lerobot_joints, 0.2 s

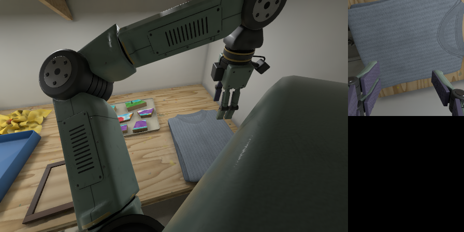R joints 14 119 61 106 57 104 3, 316 -392 240, 3 -8 -100, 71 -70 8, 72. Torso joints 556. Base. Camera 212 -61 490, 49 -53 -69, -73 -68 0
{"j1.pos": 13.7, "j2.pos": 118.9, "j3.pos": 60.9, "j4.pos": 105.5, "j5.pos": 57.4, "j6.pos": 104.1, "j7.pos": 3.3, "grip.pos": 60, "t1.pos": 556.1, "forward.pos": 0.0, "left.pos": 0.0, "turn_left.pos": 0.0}

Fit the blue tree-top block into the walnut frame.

{"j1.pos": 7.0, "j2.pos": 117.5, "j3.pos": 60.1, "j4.pos": 109.2, "j5.pos": 59.3, "j6.pos": 104.3, "j7.pos": -12.3, "grip.pos": 60, "t1.pos": 554.6, "forward.pos": 0.0, "left.pos": 0.1, "turn_left.pos": 0.0}
